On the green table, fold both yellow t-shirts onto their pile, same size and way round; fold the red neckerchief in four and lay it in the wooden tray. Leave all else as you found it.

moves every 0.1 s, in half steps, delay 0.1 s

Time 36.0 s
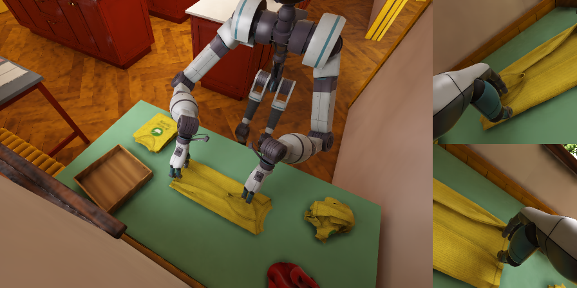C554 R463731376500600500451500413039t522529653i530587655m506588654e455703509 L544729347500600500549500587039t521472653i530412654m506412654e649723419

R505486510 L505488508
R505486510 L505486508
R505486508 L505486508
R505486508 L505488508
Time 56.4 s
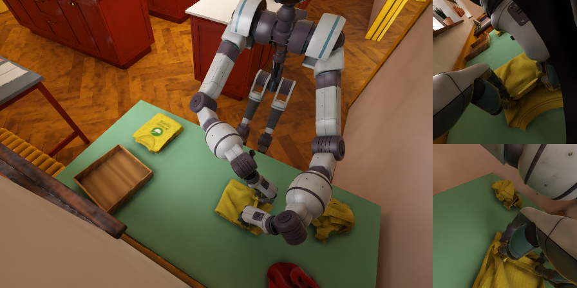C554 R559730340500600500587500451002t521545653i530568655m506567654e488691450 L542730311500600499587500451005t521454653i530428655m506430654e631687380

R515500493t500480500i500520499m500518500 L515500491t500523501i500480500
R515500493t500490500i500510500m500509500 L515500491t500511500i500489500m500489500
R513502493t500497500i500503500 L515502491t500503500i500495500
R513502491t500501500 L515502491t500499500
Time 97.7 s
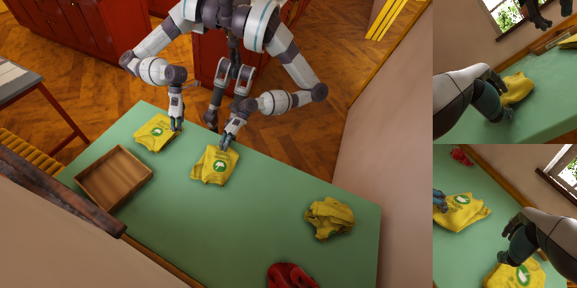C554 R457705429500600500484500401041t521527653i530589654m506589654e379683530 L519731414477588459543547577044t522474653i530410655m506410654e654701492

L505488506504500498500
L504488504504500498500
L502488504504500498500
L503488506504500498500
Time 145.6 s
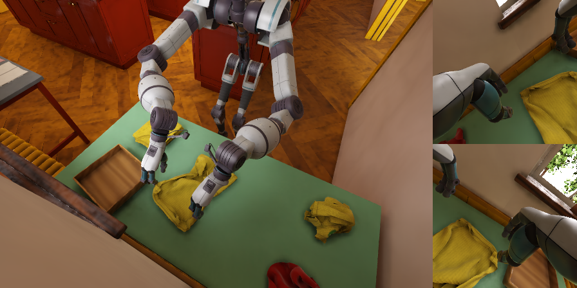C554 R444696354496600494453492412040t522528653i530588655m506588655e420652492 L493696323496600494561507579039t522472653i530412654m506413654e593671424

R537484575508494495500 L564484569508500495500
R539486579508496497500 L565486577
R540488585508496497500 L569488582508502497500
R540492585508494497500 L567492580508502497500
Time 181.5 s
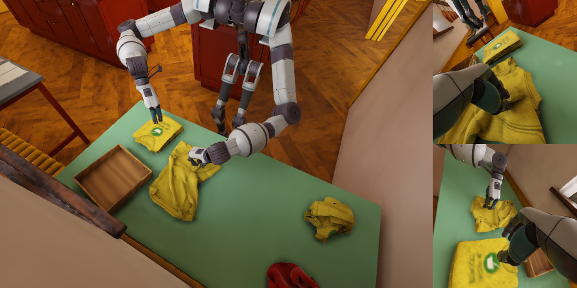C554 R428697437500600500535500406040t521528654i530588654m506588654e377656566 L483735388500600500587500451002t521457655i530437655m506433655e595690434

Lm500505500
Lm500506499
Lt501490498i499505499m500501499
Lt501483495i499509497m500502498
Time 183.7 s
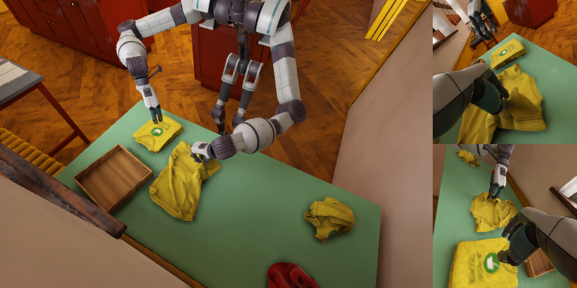C554 R428697437500600500535500406040t521528654i530588654m506588654e377656566 L489716382500600500587500451000t521455654i530436655m507437654e598682429

L522474478
L519484484
L511492491
hold
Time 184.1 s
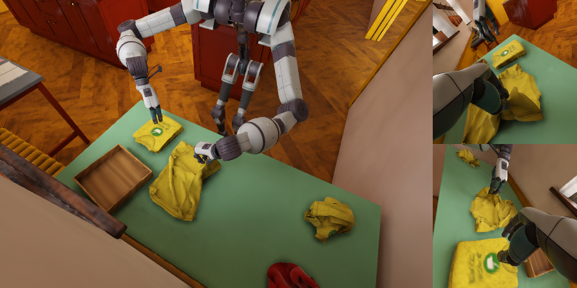C554 R428697437500600500535500406040t521528654i530588654m506588654e377656566 L492712379500600500587501451000t521455654i530436655m507437654e599680428

hold
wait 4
R506498497500504500500 L507500493
R511498493500506500500e501496490 L519500486
R519496488500508500500e503496484 L532500477
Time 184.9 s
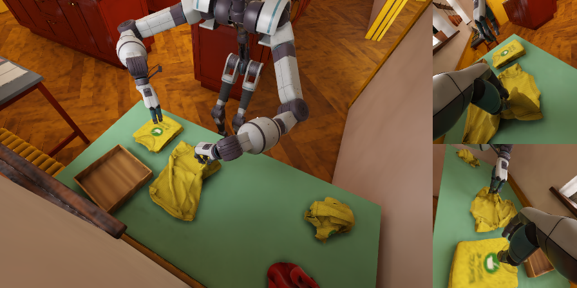C554 R428697437500600500534500406040t521528654i530588654m506588654e377656565 L493712378500600500587500451000t521455654i530436655m507437654e600679428

R525496486500510500500 L542502470
R529494485500514498500 L545504468
R527496486500514498500 L546504470500500498500
R525494484500512500500 L544504472498500498500
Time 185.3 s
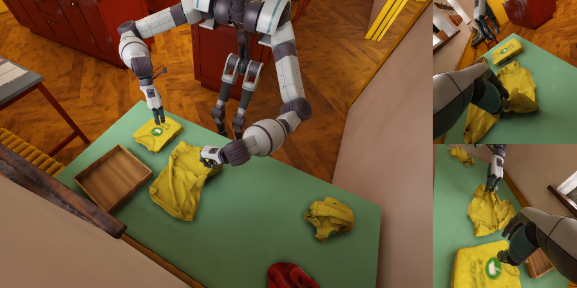C554 R433696434500600500526500403040t521528654i530588654m506588654e378657561 L501713372499600501587501451000t521455654i530436655m507437654e603678428

R527496484500512500500 L544506474
R525496486500512500500 L546512474500496500500
R525496488500512500500 L546516474500494500500
R525496486498510502500 L544522476500494500500e526496504
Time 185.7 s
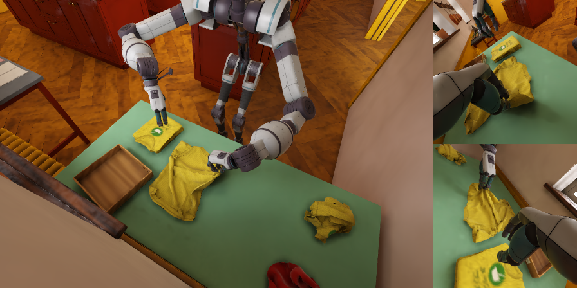C554 R438695431501600500518500402040t521528654i530588654m506588654e380658556 L510714367500600500588500452000t521455654i530436655m507437654e608677429

R525496486500510500500 L542526478500494498500
R525498488500510500500 L542528476
R523496488500512500500 L542528476498494500500
R523500488500512500500 L542530476
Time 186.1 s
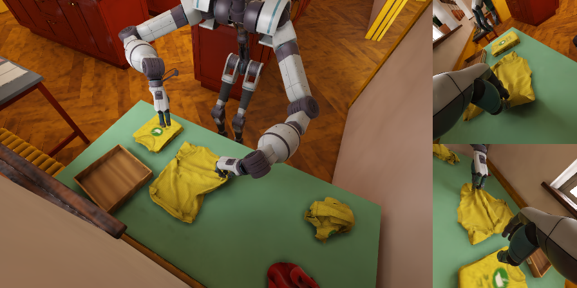C554 R443695428501600500511500401040t521528654i530588654m506588654e382659551 L519720362501600500589499455000t521455654i530436655m507436654e612677430

R525498486500510500500e508500473 L544528478500494500500
R525500486500510500500 L544524478500494500500
R523498486500510500500 L546520478
R525500486500512500500 L546518478498496500500
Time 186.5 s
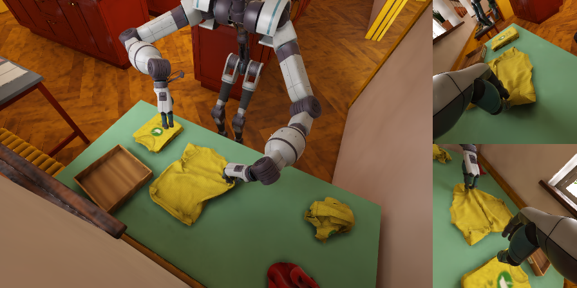C554 R448694426501600500503500400040t521528654i530588654m506588654e384660546 L527725358500600500591500459000t521455654i530436655m507436654e616678431

R525500488500512502500 L546516478500494500500
R525500486500512502500 L548518480500494498500
R525500486500510500500 L548516480500496498500
R525500486500510500500 L550516480500496500500
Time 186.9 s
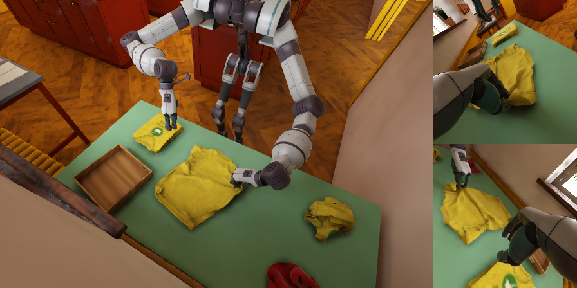C554 R453694423500600500495500400040t521528654i530588654m506588654e387662540 L537728353500600500592500462000t521455654i530436655m507436654e619677432

R525502486500510500500 L551514482500494500500
R525500486500512500500 L551514482e522490504
R525500486500512500500 L549512484498496500500
R521500490500510502500 L541508486500496500500
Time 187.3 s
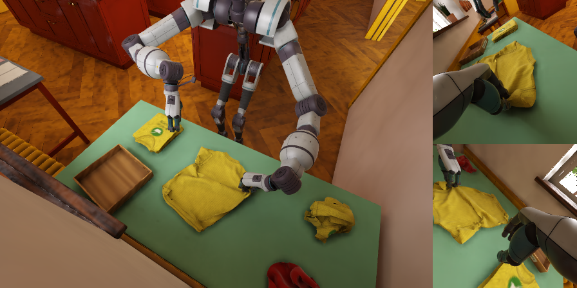C554 R458694420501600500487500401040t521528654i530588654m506588654e390663534 L547731350500600500593500465000t521455654i530436655m507436654e623676433

R517500492500506502500 L531508489
L516504495
R502500498
hold
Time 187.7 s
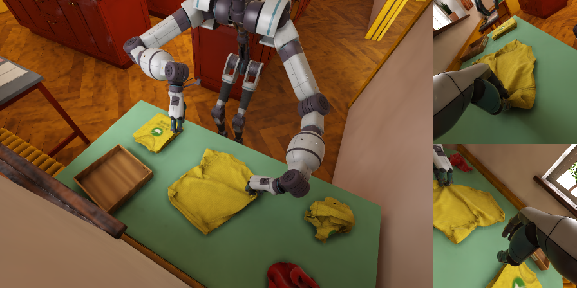C554 R460694419500600500483500401040t521528654i530588654m506588654e392664532 L552733348500600500594500466000t521455654i530436655m507436654e624676434

L500498500
hold
hold
hold
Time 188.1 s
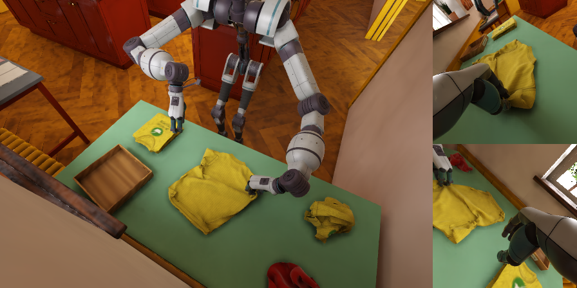C554 R460695419500600500483500401040t521528654i530588654m506588654e392664531 L552732348500600500594500466000t521455654i530436655m507436654e624676433

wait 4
L504502498t502483494i499511496m500501499
L506502497t501497498i500496500m499490501
L510502495t501512499i500481500m499484500
L514500495500498500500t501517500i500478500m500479501
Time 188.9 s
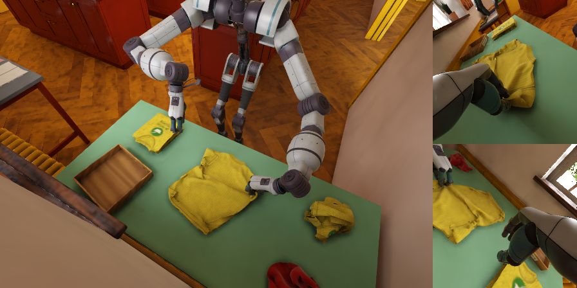C554 R460695419500600500483500401040t521528654i530588654m506588654e392664531 L553733347500600500594500466006t521456653i530431655m506428654e624676433

L516502495t500519500i500479499m500484500
L516502495t500509500i500490499
L514502495i500497499
L513500493
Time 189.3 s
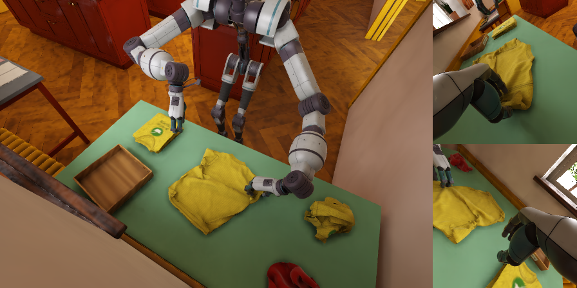C554 R460695419500600500483500401040t521528654i530588654m506588654e392664532 L556733346500600500594500467040t521473653i530412654m506412654e625675434

L513500493t500499500
L516500495
L516500495
L516500495
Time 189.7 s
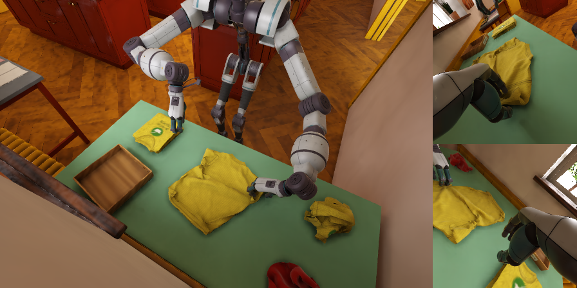C554 R460695419500600500483500401040t521528654i530588654m506588654e392664531 L559733345500600500594500467039t522472653i530412654m506412654e625675433

L515500493
L517500492
L517500492
L517500492
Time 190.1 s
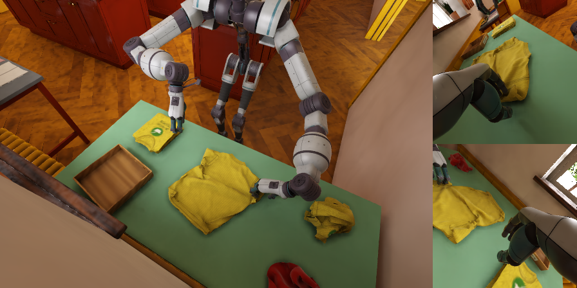C554 R460695419500600500483500401040t521528654i530588654m506588654e392664531 L562733344500600500594500467039t522472653i530412654m506412654e626674433

L515500493
L516500495
L516500495
L516500495
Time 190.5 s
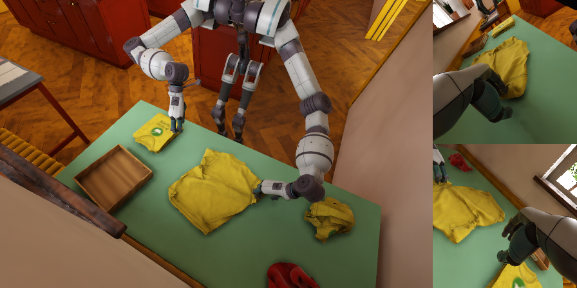C554 R460695419500600500483500401040t521528654i530588654m506588654e392664531 L566733342500600500594500467039t522472653i530412654m506412654e626673433

L514500495
L512500495
L512500497
L510500497
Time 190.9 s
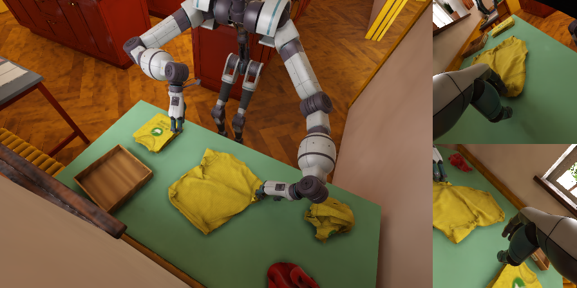C554 R460695419500600500483500401040t521528654i530588654m506588654e392664532 L568733341500600500594500467039t522472653i530412654m506412654e626673433

L510500499500498500500
L508498499
L508496499500496500500
L508492499
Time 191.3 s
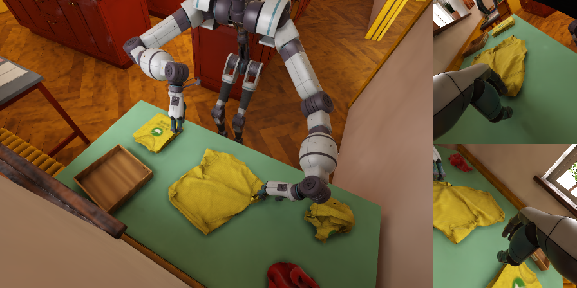C554 R460695419500600500483500401040t521528654i530588654m506588654e392664532 L570733341500600500595500468039t522472653i530412654m506412654e627673433

L508490499500496500500
L508488499
L508486499500496500500
L506484499
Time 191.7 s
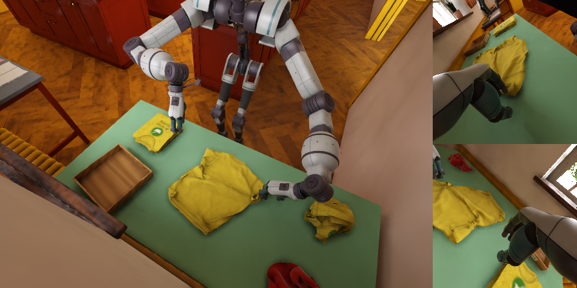C554 R460695419500600500483500401040t521528654i530588654m506588654e392664532 L572730341500600500596500470039t522472653i530412654m506412654e629672434

L506482499500496500500
L504482500
L506482499500496500500
L504480502
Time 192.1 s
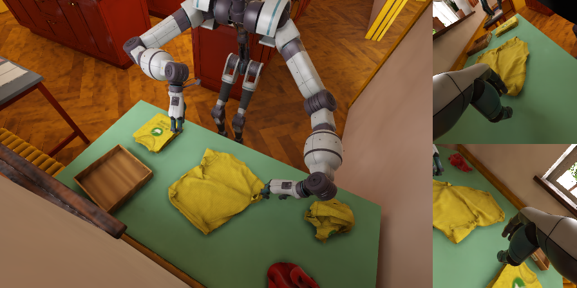C554 R460695419500600500483500401040t521528654i530588654m506588654e392664532 L573727341500600500596500473039t522472653i530412654m506412654e631671434

L504480502500496500500
L502480502
L502484502e512490503
L502486502500498502500
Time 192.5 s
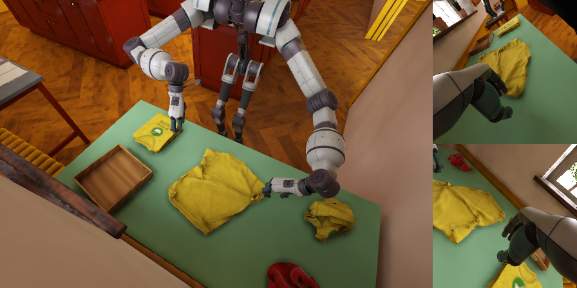C554 R460695419500600500483500401040t521528654i530588654m506588654e392664532 L573723341500600500597500474039t522472653i530412654m506412654e633670434

hold
L500498500
hold
hold
hold
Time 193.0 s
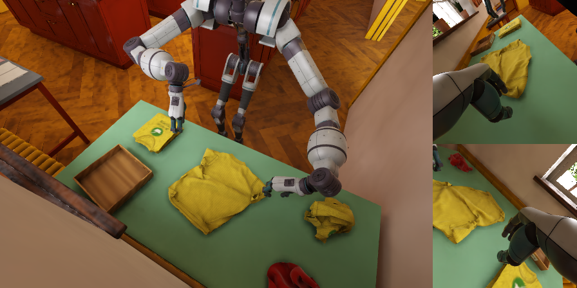C554 R460695419500600500483500401040t521528654i530588654m506588654e392664531 L573722341500600500597500475039t522472653i530412654m506412654e634669435

hold
R498500500 L498500502 B500501500
R496500502 L496500502 B500502500
R494500505 L496500502 B500503500
R494500505 L494500505 B501504500
R492500505 L493500507 B501505500
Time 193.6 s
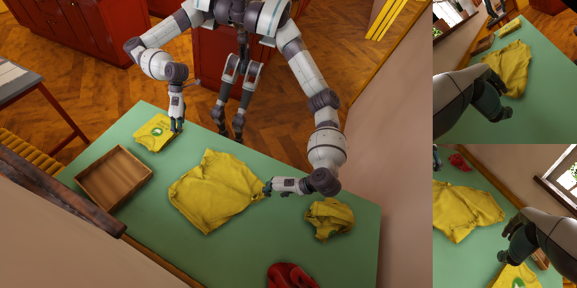C554 R460694419500600500484500401040t521528654i530588654m506588654e392664532 L573722341500600500597500475039t522472653i530412654m506412654e635669434

R491500507 L491500507 B501506500
R487500507e489494515 L489502507 B500507500
R487500509e489492517 L487500509 B500508500
R485500511e489494517 L485500511 B501509500
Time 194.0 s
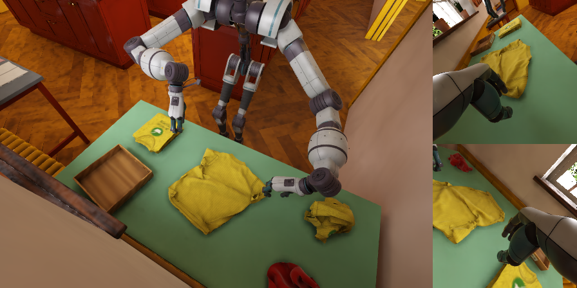C554 R460694419500600500483500401040t521528654i530588654m506588654e393663533 L573722341500600500597500475039t522472653i530412654m506412654e638670433

R485500511e490498519 L485500511 B501509500
R481502512e490500521 L483504512 B501510500
R481500512e490498521 L481500512 B501511500
R479500514e488496523 L479498514 B501512500
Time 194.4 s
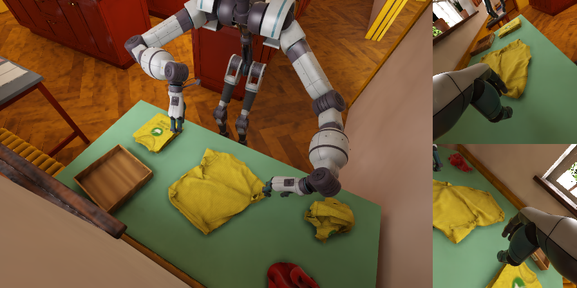C554 R460694419500600500483500401040t521528654i530588654m506588654e394662534 L573722342500600500597500475039t522472653i530412654m506412654e642671432

R479502516 L479500516500500500500 B501513500
R477500516 L477500516 B501514500
R477500516 L475500516 B502515500
R475500516 L475502516 B502515500
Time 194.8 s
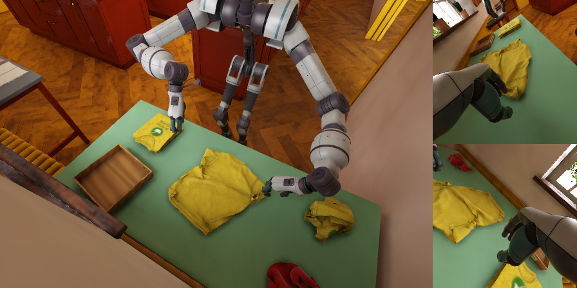C554 R460694419500600500484500401040t521528654i530588654m506588654e396662536 L573722342500600500597500475039t522472653i530412654m506412654e647672430

R473500516 L473500516 B502516500
R474500518 L474500518 B501516500
R472500521 L472498519 B501517500
R472498521 L472500521 B501517500
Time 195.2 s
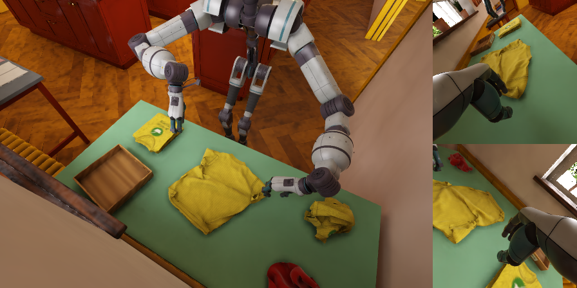C554 R460695419500600500483500401040t521528654i530588654m506588654e399661538 L573722341500600500597500475039t522472653i530412654m506412654e652673427

R470498521 L472500521 B502517499
R470502519e485488535 L472502521 B502518500
R470502521 L468500521 B502518500
R470500521 L468500521 B502519500
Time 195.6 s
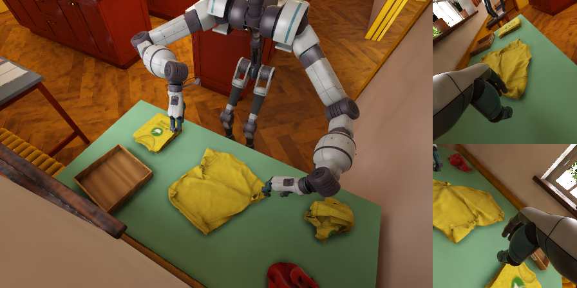C554 R459695419500600500483500401040t521528654i530588654m506588654e402659541 L573722342500600500597500475039t522472653i530412654m506412654e658675423

R470500523 L470502521 B502519500
R468502523 L468500521 B501519500
R468500521 L468500521e498502500 B501519500
R468498521 L468500523 B502519499
